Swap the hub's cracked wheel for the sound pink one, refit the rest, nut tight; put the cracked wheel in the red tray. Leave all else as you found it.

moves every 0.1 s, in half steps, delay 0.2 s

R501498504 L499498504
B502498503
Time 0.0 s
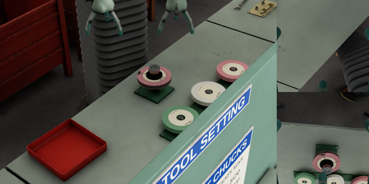C538 R456744677500600500590500543142t500418647i571541647m429541647e387695685 L535755694500600500410500457142t500582647i571459647m429459647e572702754

B509492511
R500498500 B519483522
R498500493 L500500494 B528475533
B536468542
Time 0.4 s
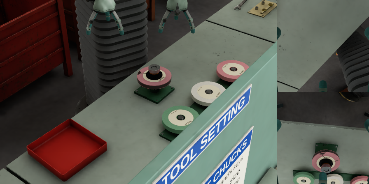C538 R458743676500600500590500545142t500418647i571541647m429541647e388695683 L536755694500600500410500455142t500582647i571459647m429459647e572702753

B544463549
B549459555
B551457559
B552456560
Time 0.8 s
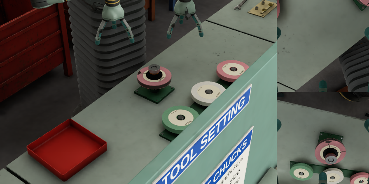C538 R469744655500600500583500555142t500418647i571541647m429541647e398695658 L544755683500600500417500445142t500582647i571459647m429459647e572702748

B551458558
B547461554
B542465548
B535469541
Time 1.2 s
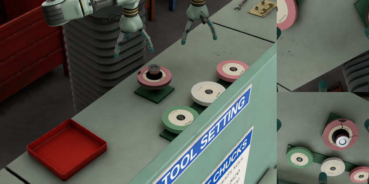C538 R488744632500600500573500569142t500418647i571541647m429541647e417695623 L557755673500600500427500431142t500582647i571459647m429459647e574702742

B527476532
B517484521
B508493509
hold
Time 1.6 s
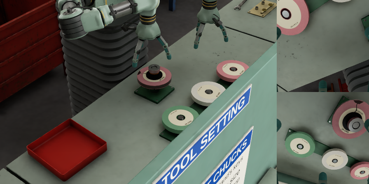C538 R502744619500600501565500576142t500418647i571541647m429541647e434694601 L566756667500600500435500424142t500582647i571459647m429459647e576702739

hold
hold
hold
hold
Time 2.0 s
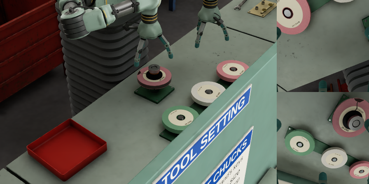C538 R503743620500600500564500577142t500418647i571541647m429541647e437694598 L567755669500600500436500423142t500582647i571459647m429459647e576702738

hold
hold
hold
hold
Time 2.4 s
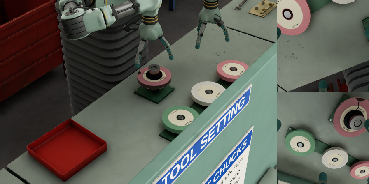C538 R503744619500600500564500577142t500418647i571541647m429541647e437695598 L567755667500600500436500423142t500582647i571459647m429459647e576702737

hold
hold
hold
R501506511t500503500i497498500m503498500 L495508509t500497500i497502500m503502500
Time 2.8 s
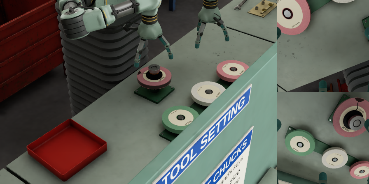C538 R503744619500600500564500577142t500418647i571541647m429541647e436695598 L567755668500600500436500423142t500582647i571459647m429459647e576702737

R503516524t500512500i490494500m510494500 L489518522t500488500i490506500m510506500
R508542557i490494500m510494500 L474530553t500488500i490506500m510506500
R515568588t500510500i491495500m509495500 L457534581t500490500i490506500m510505500
R523590620t500507499i491495499m509495499 L443528608t500493500i491505500m509505500
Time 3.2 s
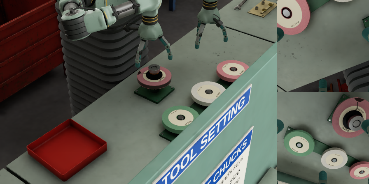C538 R503746621500600500564500577133t500425647i564537647m436537647e437695598 L566757669500600500436500423134t500575647i565463647m435463647e576702738

R525592633t500506500i491495500m509495500 L436516623t500494500i490506500m510506500
R522574621t500505500i491495500m510495500 L432504630t500495500i490506500m509506500
R516548599t500506500i490494500m510494500 L433498628t500494500i490505500m509506500
R510524564t500507500i490494500m510494500 L440498609t500493500i490506500m510506500
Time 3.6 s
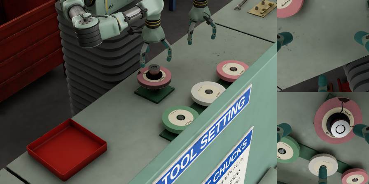C538 R507759638500600500564500577110t500435647i554531647m446531647e447704599 L558761685500600500436500423109t500565647i553469647m447469647e580707750

Rt500508500i492495500m504498500 L452498584t500492500i496502500
Rt500508500i496498500m504498500 L470498552t500492500i496502500m504502500
Rt500508500i497499500m503498500 L484498526t500492500i497502500m503501500
Rt500497500m502499500 Lt500503500i499501500
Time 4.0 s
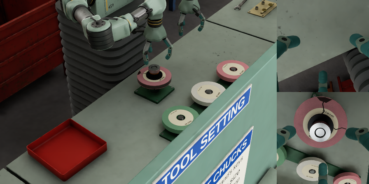C538 R509764649500600500564500577090t500443647i543525647m455526647e457709602 L549761702500600499436500423089t500557647i544474647m457475647e582708763

Rt500505500i487492498m513493498 Lt500495499i488507498m513508498
Rt500503500i500499500m501499500 Lt500497500i499501500m501500500
Rt500504500 Lt500496500
Rt500503499i501501500m499500500 Lt500497500
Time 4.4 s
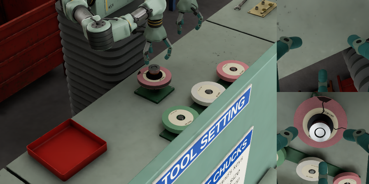C538 R509764648500600500564500577077t500447647i537522646m462522646e457709602 L548762704500600500436500423077t500553647i538478646m463479646e582708765

Rt500502500i503502500m497502500
Li501499500
R498496501 Lm499500500
L496496501
R495494503
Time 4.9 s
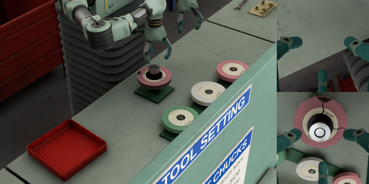C538 R509764649500600500564500577079t500452647i541524647m459524646e457709602 L548762704500600500436500423079t500548647i541476647m459476647e582708765

hold
L496496501
R498498501
hold
hold
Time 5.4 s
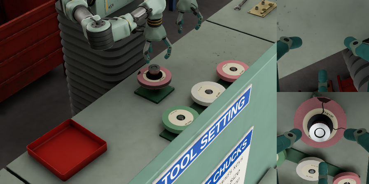C538 R509764649500600500564500577080t500452647i541524647m458524646e457709602 L548761704500600500436500423080t500548647i541476647m459476647e582708765

R495504496t500505500i496498500m504497500
R494510492
R493528489t500505500i496498500m504497500
R494544492t500505500i496498500m504498500
R495556494t500504499i495497499m505498499
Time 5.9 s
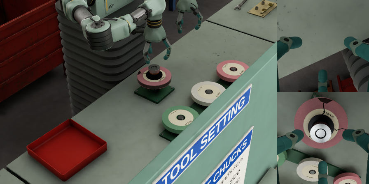C538 R508765648500600500564500577073t500456647i539522647m461522647e456709602 L547761704500600500436500423080t500548647i541476647m459476647e582708764

R496558499t500513497i484491496m516491496
R498550499t500504499i496498499m504498499
R498540501t500498501i502501501m498501501
R498524501
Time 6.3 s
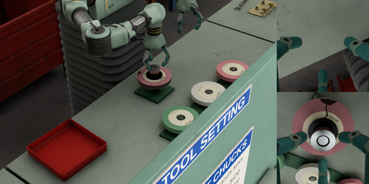C538 R508773647500600500564500577053t500465645i530517645m470517645e455715601 L547761704500600500436500423080t500548647i541476647m459476647e582708764

Rt500496501
R498502501
Rt500505500i496498500m503498500
Rm504498500
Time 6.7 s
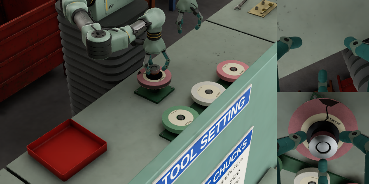C538 R508778647500600500564500577063t500460647i534520646m466520646e455718601 L547761704500600500436500423080t500548647i541476647m459476647e582708764

R499500502t500505500
Rt500505500i496497500m504498500
Rt500505500i496497500m504497500
R498498501t500505500i496497500m504497500
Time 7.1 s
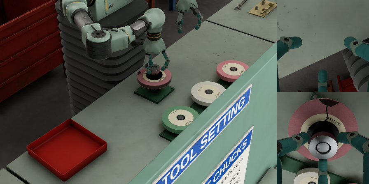C538 R508778647500600500564500577055t500465647i531518647m469518646e455718601 L547761704500600500436500423080t500548647i541476647m459476647e582708764

Rt500501500i496498500m504497500
Ri500501500m504498500
Rt500507498i492496498m507496498
Rt500520493i478487490m522488490
Rt500531486i465479479m534480479
Rt500533483i462477474m537479475
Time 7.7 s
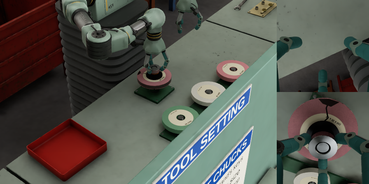C538 R508778647500600500564500577046t500469647i527516647m473515647e455719601 L547761704500600500436500423080t500548647i541476647m459476647e582708764

hold
Rt500531484
Ri464477475
Ri464476475
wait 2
R499496502500476500500
R499496502500448500500
R498496501500408500500
R498494501501378498500i465475475m538483476
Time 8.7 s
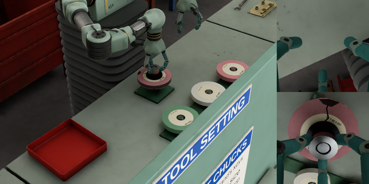C538 R508778647500600500563500578043t500471646i526516646m474514646e455718601 L547761704500600500436500423080t500548647i541476647m459476647e582708764

R499494502501356498500i468472476m540486476
R499494502501346498500i472468476m543490476
R499494502498342499500i473466476m543491476
R499494502498342499500
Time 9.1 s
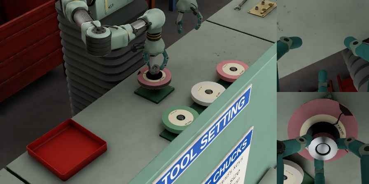C538 R508778647500600500511500599042t500472646i520521645m471508646e455714601 L547761704500600500436500423080t500548647i541476647m459476647e582708764

R496494501500342500500
R494496498500344500500
R494496498500344500500i465472474m536486477e503456505
R495494496500344500500
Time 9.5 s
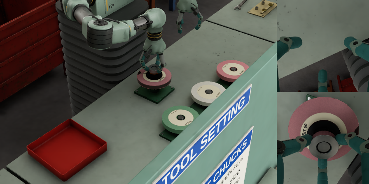C538 R509778647500600500431500572042t500472646i527516646m476513646e456707602 L548761704500600500436500423080t500548647i541476647m459476647e582708765

R495494496500344500500
R497496495500344500500
R497496495501344498500
R499494496501344498500
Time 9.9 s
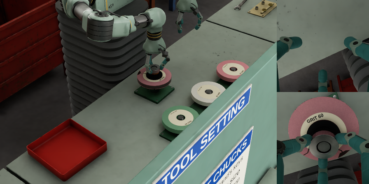C538 R508778648499600500400499494042t500472646i528516646m477514646e457701603 L547761704500600500436500423080t500548647i541476647m459476647e582708764

R499496496501344498500
R501496496500344500500
R501496496500344500500
R503494497500344500500
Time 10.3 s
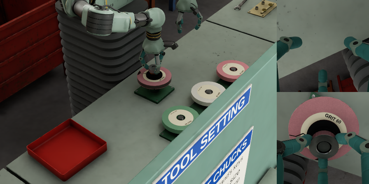C538 R507778647500600500439500421042t500472646i528516646m477514646e457696604 L547761704500600500436500423080t500548647i541476647m459476647e582708764

R502494499500344500500
R504494499500344500500
R504496501500342500500
R504494501500346500500t500529485i465472474m536487477
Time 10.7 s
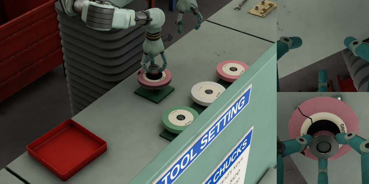C538 R507778647500600500520500402042t500472646i528516646m477514646e458691605 L547761704500600500436500423080t500548647i541476647m459476647e582708764

R503494503500366500500e511476514
R503494505500394500500t500523490i472477483m529490485
R503496505500434500500t500508497i489492496m510496496
R500496506500468500500t500499500i500501500m499500500
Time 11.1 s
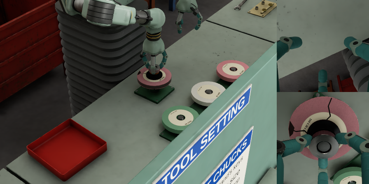C538 R508778646500600500586500449042t500472646i528515646m477514645e459687607 L547761704500600500436500423080t500548647i541476647m459476647e582708764

R500496506500510500500t500498500i501501500m498501500
R498496506500548500500t500498500i503501500m498502500
R499498504500590500500t500497500i504501500m498502500
R499498502500624500500t500494500i504502500m494504500
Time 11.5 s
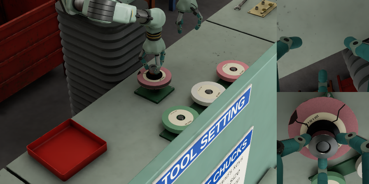C538 R508778647500600500597500474046t500469646i528517647m474514646e459686608 L547761704500600500436500423080t500548647i541476647m459476647e582708764

R498498501500644500500t500494500m493504500
R498498501500652500500t500496500m494503500
R496498501500656500500m498501500
R496498501500656500500
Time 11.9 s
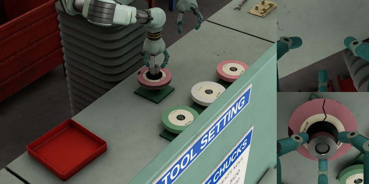C538 R508778647500600500567500426057t500463646i532518647m469518646e459688607 L548761704500600500436500423080t500548647i541476647m459476647e582708765

R498498501500656500500e500524494
R498498501500656500500 Le501506498
R498498499500656500500
R498498501500656500500
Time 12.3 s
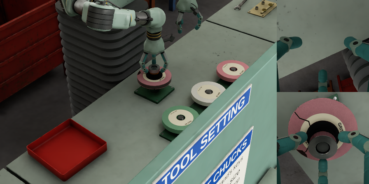C538 R508778647500600500488500401060t500462646i533519647m467519646e458693605 L547761704500600500436500423080t500548647i541476647m459476647e582708764

R498498501500656500500
R498498501500656500500
R498498501500656500500
R498498501500656500500
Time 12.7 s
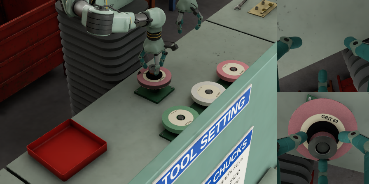C538 R508778647500600500417500445060t500462646i533519647m467519646e457697604 L547761704500600500436500423080t500548647i541476647m459476647e582709764

R498498501500656500500
R498498501500656500500
R498498501500656500500
R498498501500656500500
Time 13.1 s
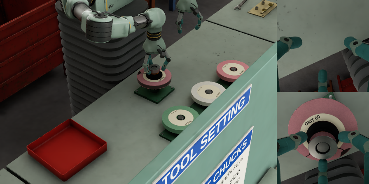C538 R508778647500600500404500527060t500462646i533519647m467519646e456703602 L547761704500600500436500423080t500548647i541476647m459476647e582709764

R498498501500658500500
R498498501500658500500
R498498501500656500500e500536500
R498498501500652500500t500504500i496498500m503498500
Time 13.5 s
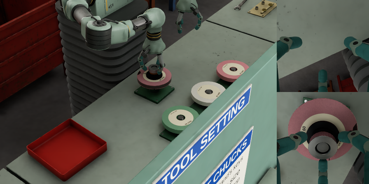C538 R508778647500600500458500591060t500462646i533519647m467519646e455709601 L547761704500600500436500423080t500548647i541476647m459476647e582709764

R499498502500632500500m504498500
R499498502500606500500t500504500i495498500m504498500
R500496500500566500500t500504500i496498500m504498500
R498498501500534500500t500504500i496498500m503498500
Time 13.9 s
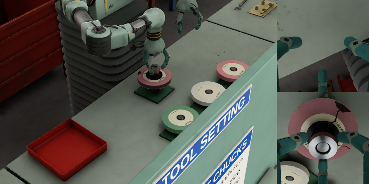C538 R508778647500600500539500592055t500464646i531517647m469518646e455715601 L547761704500600500436500423080t500548647i541476647m459476647e582709764

Rt500504500i496497500m503498500
R498498501t500504500i499500500m503498500
Rt500499500m503498500
Rt500505499i493496498m506496499
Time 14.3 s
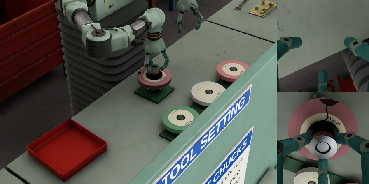C538 R508778647500600500564500577047t500469646i527516647m473516646e455718601 L547761704500600500436500423080t500548647i541476647m459476647e582709764

R498498501500486500500t500517493i477486489m520488490
R498498501500464500500t500529487i464479478m532481480
R498496501500430500500t500531484i462478473m536479475
R498496499500394500500i463478474m536480476
R498496499500366500500
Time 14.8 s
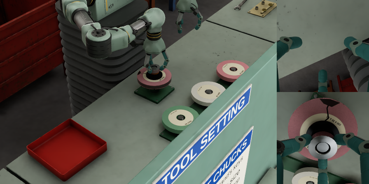C538 R508778647500600500559500580042t500471646i525515646m475514646e455717601 L547761704500600500436500423080t500548647i541476647m459476647e582709764

R500496500500350500500i464477475
R499496502500346500500
R499496502500344500500
R498496501500344500500
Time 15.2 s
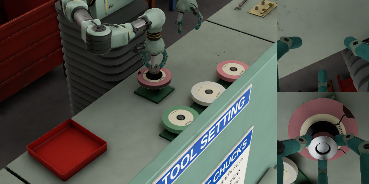C538 R508778647500600500499500600041t500472645i524515646m475514646e455712601 L547761704500600500436500423080t500548647i541476647m459476647e582709764

R498496501501344498500
R498496501501344498500
R498496501500344500500i465476475m537481476
R498496501498342499500e508458509
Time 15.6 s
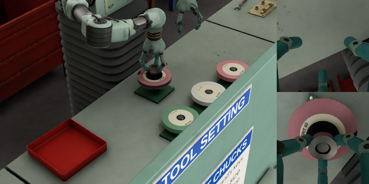C538 R508778647500600500424500565041t500472645i524515646m475514646e456706602 L547761704500600500436500423080t500548647i541476647m459476647e582709764

R498496501498342499500
R498496501500344500500
R498496501500344500500
R498496499500344500500
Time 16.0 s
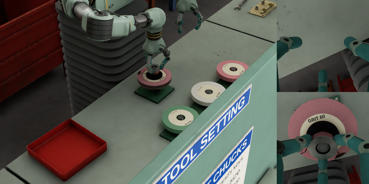C538 R508778647500600500401500484041t500472645i525515646m475514646e457700603 L547761704500600500436500423080t500548647i541476647m459476647e582709764

R498496499500344500500
R498496499500344500500
R498496499500344500500
R498496499500344500500
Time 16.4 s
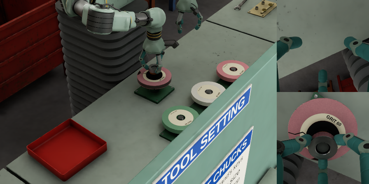C538 R508778647500600500448500415041t500471645i525515646m475514646e458695604 L547761704500600500436500423080t500548647i541476647m459476647e582709764

R498496499500344500500
R498496501500344500500
R498496501500342500500
R498496501500356500500
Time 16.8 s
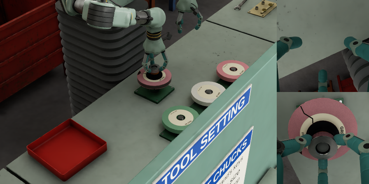C538 R508778647500600500531500405041t500471645i525514646m475514646e459690606 L547761704500600500436500423080t500548647i541476647m459476647e582709764

R498496499500378500500
R498496499500414500500t500516494i480487490m520490491
R498496501500450500500t500499500i499500500m500499500
R498496501500490500500t500498500i501501500m499501500
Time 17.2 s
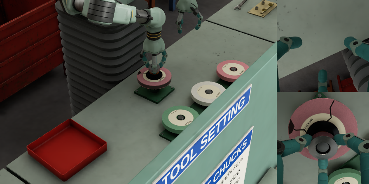C538 R508778647500600500590500456041t500471645i525514646m475514646e459687607 L547761704500600500436500423080t500548647i541476647m459476647e582709764

R498496501500528500500t500498500i502501500m498501500e502500501
R498498501500570500500t500497500i503501500m498502500
R498498501500608500500t500494500i506503500m495503500
R498498501500634500500t500493500i506504500m495503500
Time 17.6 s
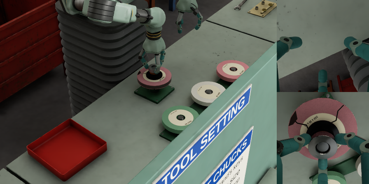C538 R508777647500600500596500471047t500468646i527516647m473516646e459686608 L547761704500600500436500423080t500548647i541476647m459476647e582709764

R498498501500648500500t500496500i504503500
R498498499500654500500i501501500
R498498501500656500500t500500501
R498498501500656500500
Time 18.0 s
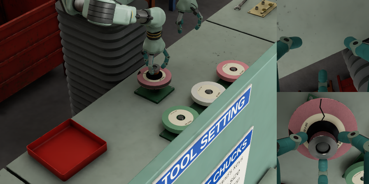C538 R508777647500600500559500419059t500462646i533519647m469519646e459688607 L547761704500600500436500423080t500548647i541476647m459476647e582709764

R498498501500656500500e495526490
R498498501501656498500m499500500
R498498501500656500500
R498498501500656500500
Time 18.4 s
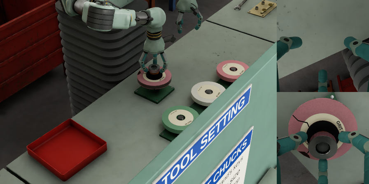C538 R508777647500600500477500403060t500462647i533519647m468519646e458693605 L547761704500600500436500423080t500548647i541476647m459476647e582709764

R498498501500656500500
R498498501500658500500
R498498501500656500500
R498498501500656500500
